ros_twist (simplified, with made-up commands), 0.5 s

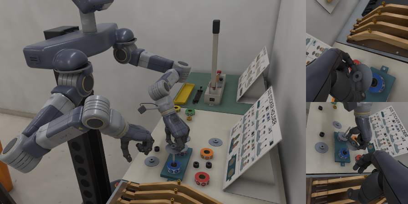R 361 -329 208, 1 1 -100, 54 84 1, 44, tips 15 17 124, 24 76 125, 6 76 125, -10 40 66, -21 39 59. L 441 -158 118, 0 0 -100, -81 59 0, 12, tips 16 -26 107, 18 -60 108, 7 -45 66, -10 -42 59, -21 -40 54. Base. Camera 637 -874 697, -32 83 -45, 94 34 -5

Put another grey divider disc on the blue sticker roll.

right_twist: {linear: {x: 0.000, y: 0.000, z: 0.000}, angular: {x: 0.00, y: 0.00, z: 0.00}}
right_gripper: {position: 0.044}
right_thumb: {thumb_x: 0.000, thumb_y: 0.000, thumb_z: 0.000}
right_index: {index_x: 0.000, index_y: 0.000, index_z: 0.000}
right_middle: {middle_x: 0.000, middle_y: 0.000, middle_z: 0.000}
right_ring: {ring_x: 0.000, ring_y: 0.000, ring_z: 0.000}
right_little: {little_x: 0.000, little_y: 0.000, little_z: 0.000}
left_twist: {linear: {x: 0.001, y: -0.001, z: -0.117}, angular: {x: 0.00, y: 0.00, z: 0.00}}
left_gripper: {position: 0.009}
left_thumb: {thumb_x: 0.000, thumb_y: 0.000, thumb_z: 0.000}
left_index: {index_x: 0.000, index_y: 0.000, index_z: 0.000}
left_middle: {middle_x: 0.000, middle_y: 0.000, middle_z: 0.000}
left_ring: {ring_x: 0.000, ring_y: 0.000, ring_z: 0.000}
left_little: {little_x: 0.000, little_y: 0.000, little_z: 0.000}
cmd_vel: {linear: {x: 0.000, y: 0.000}, angular: {z: 0.000}}
